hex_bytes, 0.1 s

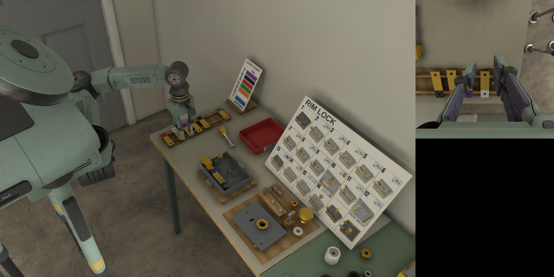R -99 1027 1041, 6 99 -11, -83 -1 -55, 30. Base. Camera 1106, -1 72 70, 100 1 0

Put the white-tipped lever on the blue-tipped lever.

72E80580F8117FE802BF9800800800
